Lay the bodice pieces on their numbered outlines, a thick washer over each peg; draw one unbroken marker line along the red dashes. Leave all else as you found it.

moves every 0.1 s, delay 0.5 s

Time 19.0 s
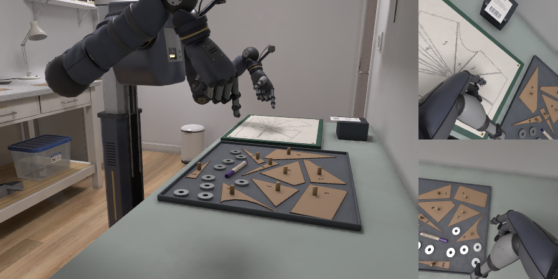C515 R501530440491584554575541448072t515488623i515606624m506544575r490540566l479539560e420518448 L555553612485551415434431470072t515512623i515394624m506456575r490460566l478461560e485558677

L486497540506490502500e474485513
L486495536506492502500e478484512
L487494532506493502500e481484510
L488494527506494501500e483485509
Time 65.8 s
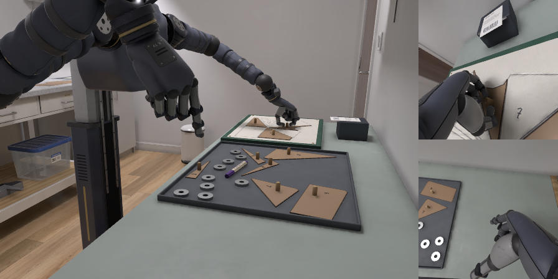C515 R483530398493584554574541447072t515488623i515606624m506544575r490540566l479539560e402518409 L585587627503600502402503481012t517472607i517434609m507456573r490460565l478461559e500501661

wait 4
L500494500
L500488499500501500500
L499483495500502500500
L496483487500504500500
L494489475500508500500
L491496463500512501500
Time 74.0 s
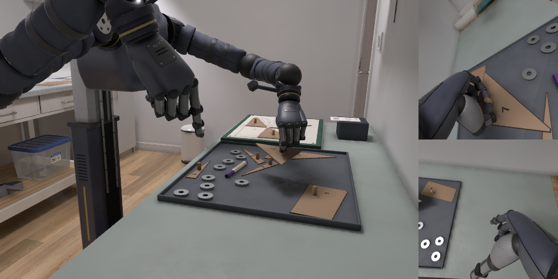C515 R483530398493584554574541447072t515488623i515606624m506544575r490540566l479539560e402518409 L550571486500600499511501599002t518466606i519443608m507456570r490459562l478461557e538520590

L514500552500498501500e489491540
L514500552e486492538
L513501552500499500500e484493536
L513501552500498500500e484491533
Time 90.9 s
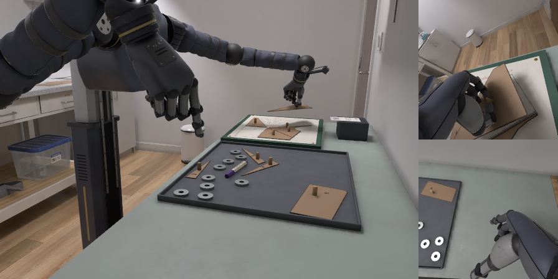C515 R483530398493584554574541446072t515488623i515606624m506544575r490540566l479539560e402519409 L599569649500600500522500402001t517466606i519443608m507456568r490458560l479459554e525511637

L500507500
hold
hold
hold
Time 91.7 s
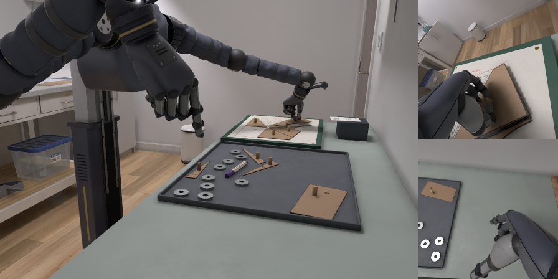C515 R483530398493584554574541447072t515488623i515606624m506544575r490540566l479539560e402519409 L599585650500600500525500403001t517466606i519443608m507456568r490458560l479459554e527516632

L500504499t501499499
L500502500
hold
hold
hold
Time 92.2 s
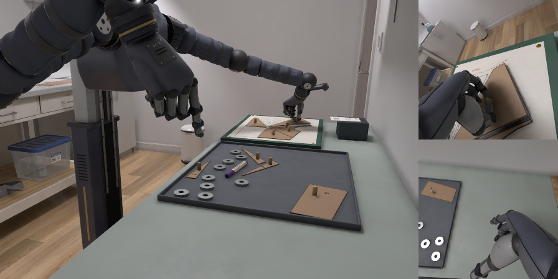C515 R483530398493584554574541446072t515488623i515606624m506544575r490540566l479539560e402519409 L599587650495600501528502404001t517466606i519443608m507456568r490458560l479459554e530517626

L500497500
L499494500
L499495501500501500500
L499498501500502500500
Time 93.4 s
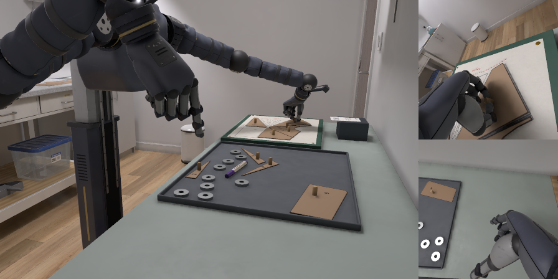C515 R483530398493584554574541447072t515488623i515606624m506544575r490540566l479539560e402519409 L598587650495600501526502403001t518466606i519443608m507456568r490458560l479459554e529518627

L500494500
L500495501500501500500
L500498501500502500500
L500502500
L500504500
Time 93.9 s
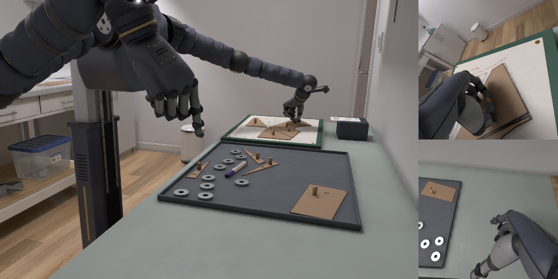C515 R483530398493584554574541447072t515488623i515606624m506544575r490540566l479539560e402519409 L598587650495600501526502403001t518466606i519443608m507456568r490458560l479459554e529517627

L500504499
L500503500
L500502500
hold
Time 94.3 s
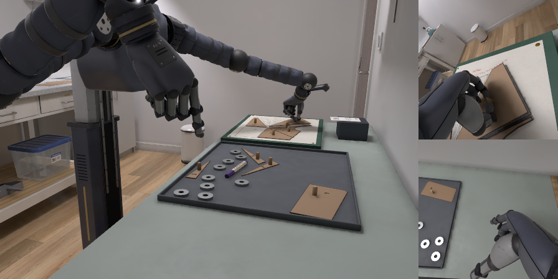C515 R483530398493584554574541447072t515488623i515606624m506544575r490540566l479539560e402519409 L598586650495600501524502403001t518466606i519443608m507456568r490458560l479459554e529517628

hold
hold
Lt500499500i500502499
Lt500500499i500501500
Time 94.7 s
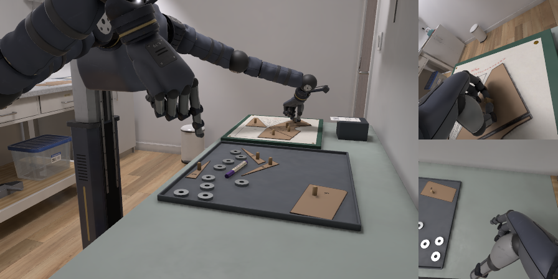C515 R483530398493584554574541447072t515488623i515606624m506544575r490540566l479539560e402519409 L598587650495600501524502403001t518466606i519443608m507456568r490458560l479459554e529518627

Lt500502500i500498500
Lt500503500i500497500
Lt500504501i500496499
Lt499505500i499493500m500500502r500500502l500501501
Lt499502500m500500504l500501502
Lm500500505r500500503l500501504
Ll500501504
Lm499500502r500500502
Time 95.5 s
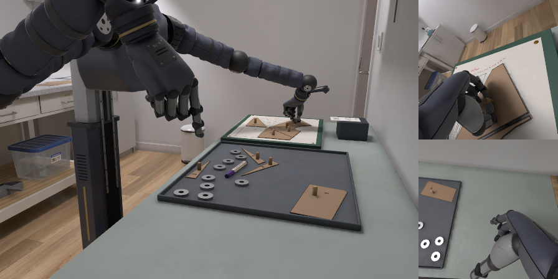C515 R483530398493584554574541447072t515488623i515606624m506544575r490540566l479539560e402519409 L598587650495600501524502403005t518469606i519441608m507456568r490458560l479459554e529518627

L500501500m499500502r500500502
hold
Lr500501501
Lr500501501
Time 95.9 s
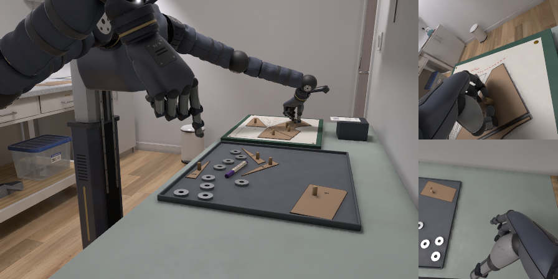C515 R483530398493584554574541447072t515488623i515606624m506544575r490540566l479539560e402519409 L598587650495600501524502403011t517472606i518435608m507456572r490459563l479461557e529518627

hold
hold
L499493500499500499500
L499487500499500498500
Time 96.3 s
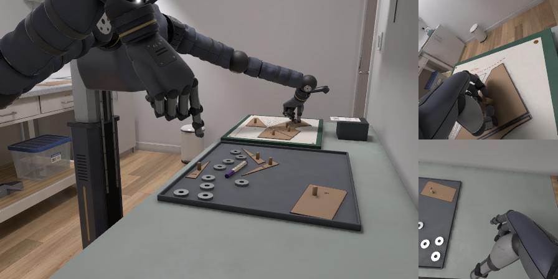C515 R483530398493584554574541447072t515488623i515606624m506544575r490540566l479539560e402519409 L598588650495600501524502403011t517472606i518434608m506456574r490460565l478461559e529518627

L498483500500501497500
L498483496500502496500
L495489489499505497500
L491496481499510499500
L487499473500514500500
L485500467500516500500e488495516
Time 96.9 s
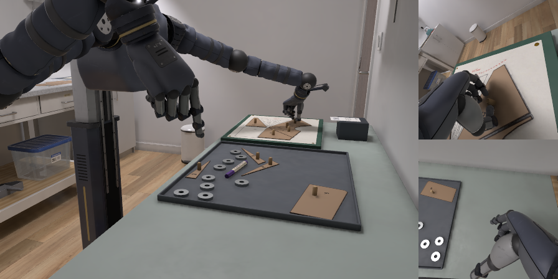C515 R483530398493584554574541447072t515488623i515606624m506544575r490540566l479539560e402519409 L598584650497600500524501403011t517472606i518434608m506456574r490460565l478461559e527516632

L483500464500518500500
L483500462499519501500
L483500462499518501500
L483500463500518500500
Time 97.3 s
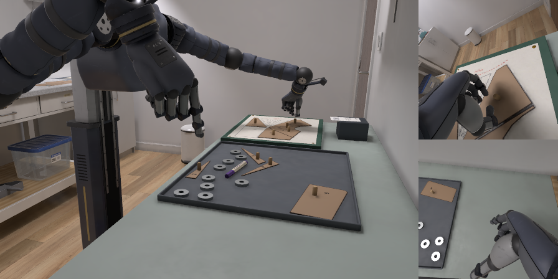C515 R483530398493584554574541447072t515488623i515606624m506544575r490540566l479539560e402519409 L595580643500600500513500401011t517472606i518434608m506456574r490460565l478461559e522515640

L483500464500518500500
L483500463499518501500
L483500463499519501500
L483500463500519500500e501499499
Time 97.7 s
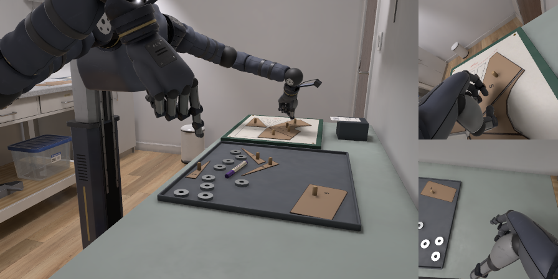C515 R483530398493584554574541447072t515488623i515606624m506544575r490540566l479539560e402519409 L588580627500600500485500401011t517472606i518434608m506456574r490460565l478461559e518513645

L483500463500518500500
L483500462499518500500
L483501463499518500500
L483500463500518500500
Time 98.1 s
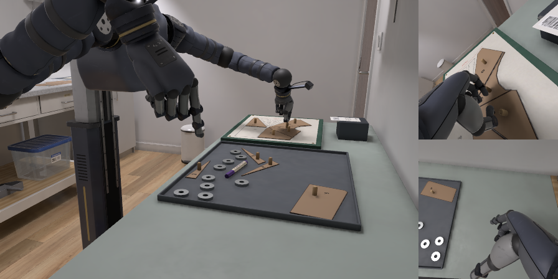C515 R483530398493584554574541447072t515488623i515606624m506544575r490540566l479539560e402519409 L580580611500600500459500409011t517472606i518434608m506456574r490460565l478461559e516514646

L483500463500519500500
L483500463500519500500
L483500463500518500500e508504490
L483500463500518500500
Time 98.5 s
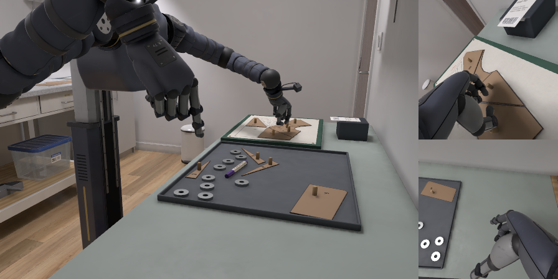C515 R483530398493584554574541447072t515488623i515606624m506544575r490540566l479539560e402518409 L572580595500600500435500424011t517472606i518434608m506456574r490460565l478461559e517515645

L483499463499518500500
L483500463499518501500
L482500463500519501500
L483500463500519500500
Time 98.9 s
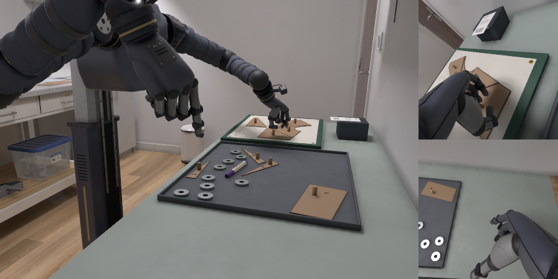C515 R483530398493584554574541447072t515488623i515606624m506544575r490540566l479539560e402518409 L565580579500600500416500445011t517472606i518434608m506456574r490460565l478461559e520518640

L483500463500518500500e509506482
L483500463500518500500e510505481
L483500463499518500500e509506481
L483500463499518500500e508507480
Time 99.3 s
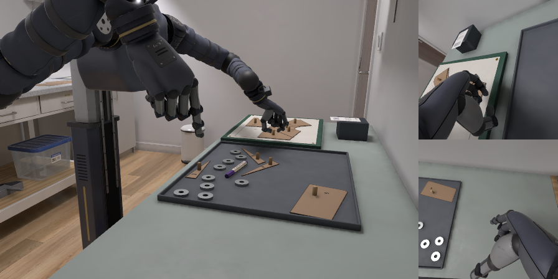C515 R483530398493584554574541447072t515488623i515606624m506544575r490540566l479539560e402518409 L557580562500600500404500471011t517472606i518434608m506456574r490460565l478461559e523522634

L483499464500518500500e508506479
L483500465500518500500e507505479
L485503470500515500500e505505482
L489506477499511500500e503505486
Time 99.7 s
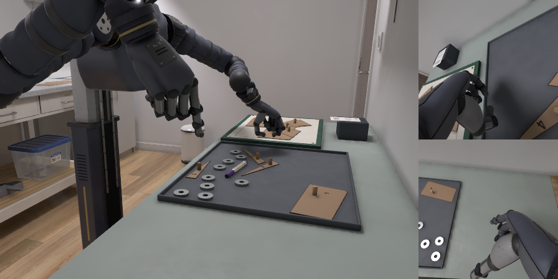C515 R483530398493584554574541447072t515488623i515606624m506544575r490540566l479539560e402519409 L549580546500600500400500499011t517472606i518434608m506456574r490460565l478461559e527525625

L494509486499507500500
L497511494500504500500
L499508499
hold
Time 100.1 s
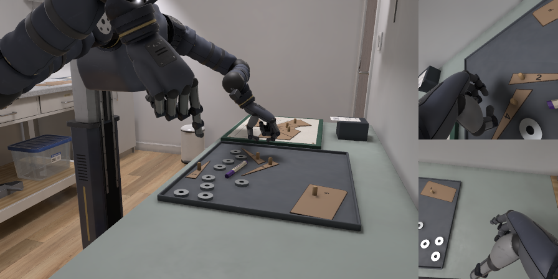C515 R483530398493584554574541446072t515488623i515606624m506544575r490540566l479539560e402518409 L542580530500600500403500525011t517472606i518434608m506456574r490460565l478461559e530527616

hold
hold
L500506500
L500512500
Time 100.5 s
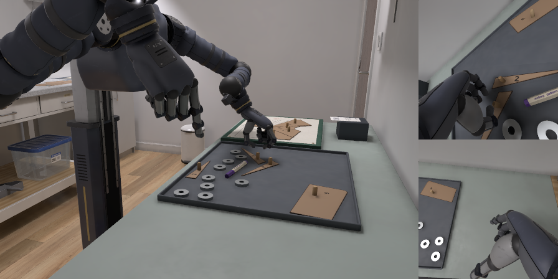C515 R483530398493584554574541447072t515488623i515606624m506544575r490540566l479539560e402519409 L539584525500600500406500535011t517472606i518434608m506456574r490460565l478461559e530529614

L500514500
L500513500
L500508500
hold
hold
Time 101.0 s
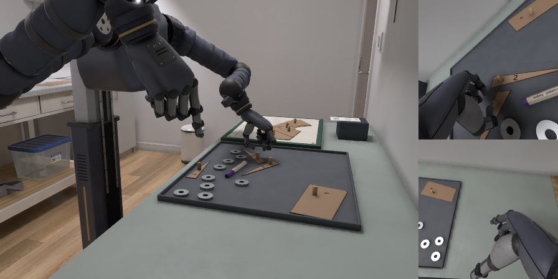C515 R483530398493584554574541447072t515488623i515606624m506544575r490540566l479539560e402519409 L539586525500600500406500534011t517472606i518434608m506456574r490460565l478461559e529530614

Lt500496500i500505500
Lt500495500
Li500506500
Li501506500
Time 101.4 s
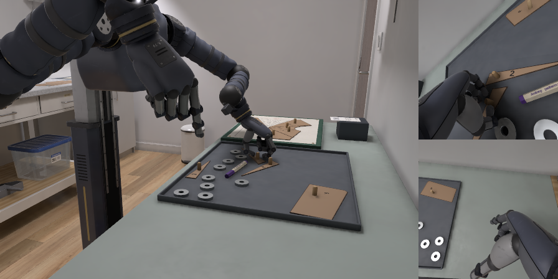C515 R483530398493584554574541447072t515488623i515606624m506544575r490540566l479539560e402519409 L539590525500600500406500534011t517472606i518434608m506456574r490460565l478461559e528532613

Lt500499500i501506500
Lt500498500i501506499
Lt500501499i500501498m500500499
Lm500500498r500500499l501499499
Li500500499
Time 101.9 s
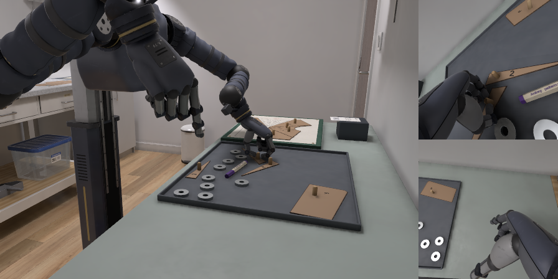C515 R483530398493584554574541447072t515488623i515606624m506544575r490540566l479539560e402519409 L539590525500600500406500534004t517467606i518440608m506456574r490460565l478461559e528532613

Lt500499500i500502500m500500498r500500498
Ll500500499
hold
hold
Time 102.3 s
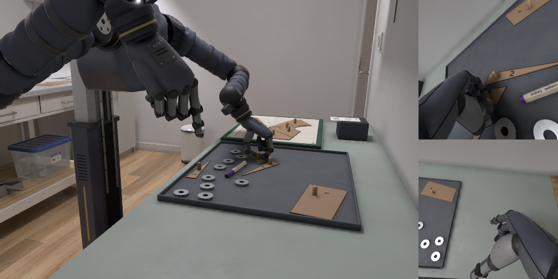C515 R483530398493584554574541447072t515488623i515606624m506544575r490540566l479539560e402519409 L539590525500600500406500534003t517468606i519443608m506456574r490460565l478461559e528532613

L500494500
L500485500
L500473500e507488501
L500464501e509483501
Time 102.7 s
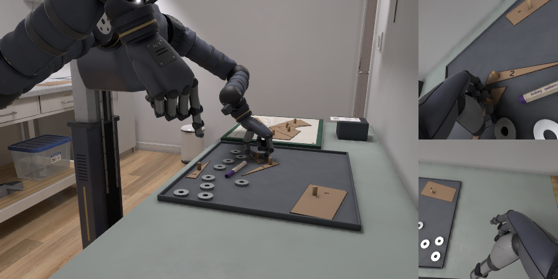C515 R483530398493584554574541447072t515488623i515606624m506544575r490540566l479539560e402519409 L539590525500600500406500534002t517467606i518443608m506456571r491460564l479460557e528532613

L501461501500499500500e509483501
L502466503500498500500
L505477510500495500500
L509489519500492500500
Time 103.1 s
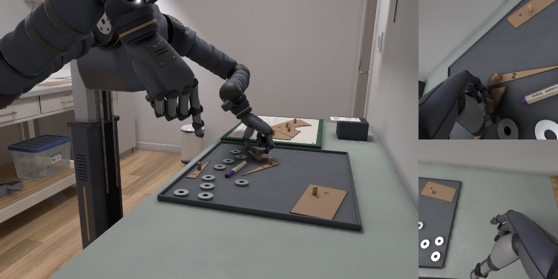C515 R483530398493584554574541447072t515488623i515606624m506544575r490540566l479539560e402519409 L539584525500600500406500534002t517467606i518443608m506456571r491460563l479460557e530529614

L514496529500487500500
L517499537500483500500
L518500540500482500500e491491526
L518500540500481500500e491490525
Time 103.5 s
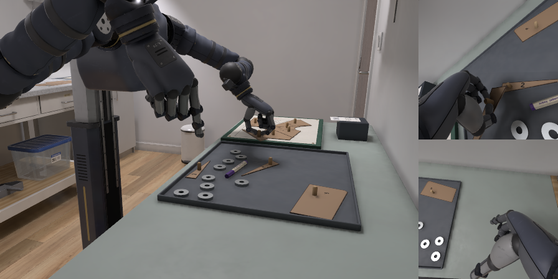C515 R483530398493584554574541447072t515488623i515606624m506544575r490540566l479539560e402518409 L540570527500600500405500531002t517467606i518443608m506456571r491460563l479460557e532523615

L517500540500481500500e490491523
L517501541501481501500
L517500541501481500500
L517500540500481500500
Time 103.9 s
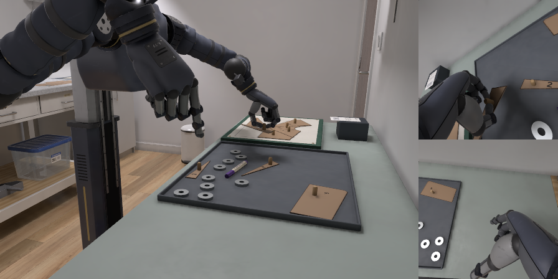C515 R483530398493584554574541447072t515488623i515606624m506544575r490540566l479539560e402518409 L547569542500600499400501508002t517467606i518443608m506456571r491460563l479460557e529521625

L516500540500481500500
L516500540501482500500
L515500540501482500500
L515500540500481500500e491488515
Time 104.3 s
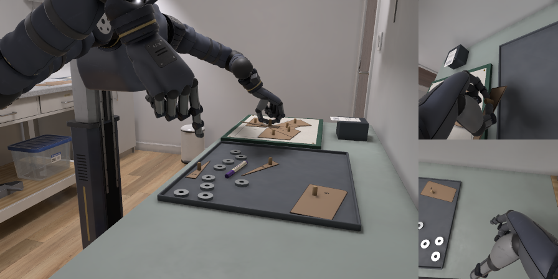C515 R483530398493584554574541447072t515488623i515606624m506544575r490540566l479539560e402518409 L555569559500600500402500479002t517467606i518443608m506456571r491460563l479460557e524517635

L515500541500481500500
L514499540500481500500
L513500540500481500500
L513500540501481500500
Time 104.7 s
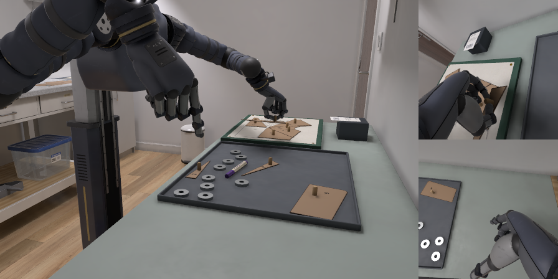C515 R483530398493584554574541447072t515488623i515606624m506544575r490540566l479539560e402518409 L562569577500600500412500453002t517467606i518443608m506456571r491460563l479460557e519514643

L512500540501481500500
L512500540500482500500
L512500540500482500500
L511500541500481500500
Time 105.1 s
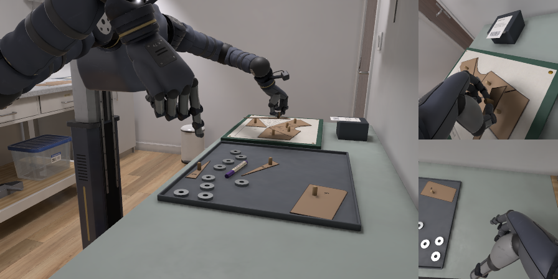C515 R483530398493584554574541447072t515488623i515606624m506544575r490540566l479539560e402519409 L569569595500600499429500429002t517467606i518443608m506456571r491460563l479460557e515509649

L511499540501481500500
L511499540501481500500e499494502
L510500539500481500500
L510500540500481500500
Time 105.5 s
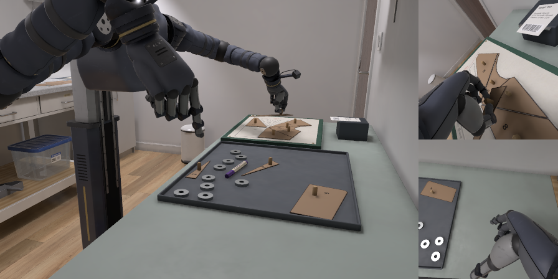C515 R483530398493584554574541447072t515488623i515606624m506544575r490540566l479539560e402519409 L574569612500600499452499412002t517467606i518443608m506456571r491460563l479460557e512507652

L509500540500482500500
L509500539500482500500
L509500539501481500500
L508500539501481500500
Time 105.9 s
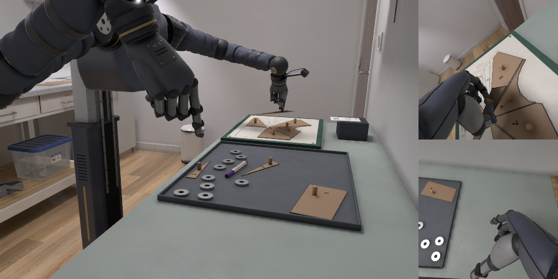C515 R483530398493584554574541447072t515488623i515606624m506544575r490540566l479539560e402518409 L579569630500600499480499402002t517467606i518443608m506456571r491460563l479460557e511505653

L507500537501483500500
L506501534501484500500
L504508526500488499500
L503517516500493499500
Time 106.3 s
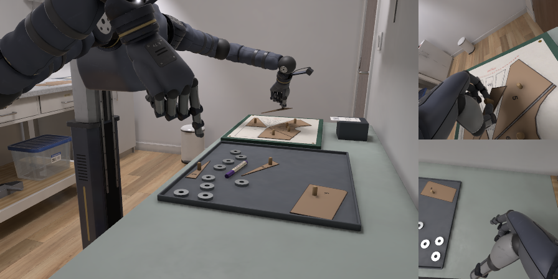C515 R483530398493584554574541447072t515488623i515606624m506544575r490540566l479539560e402519409 L583569648500600499508499400002t517467606i518443608m506456571r491460563l479460557e512505652

L501526508501496500500
L500531502
L500526500
L500517500
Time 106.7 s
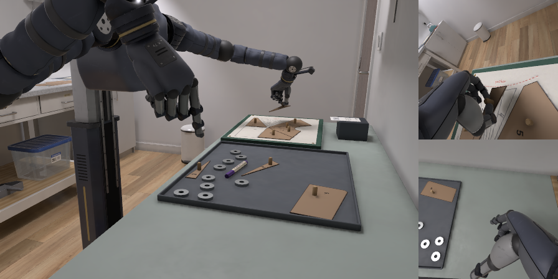C515 R483530398493584554574541446072t515488623i515606624m506544575r490540566l479539560e402519409 L586571662500600499531499405002t517467606i518443608m506456571r491460563l479460557e516507649

L500508500
hold
hold
L500503499500501502500
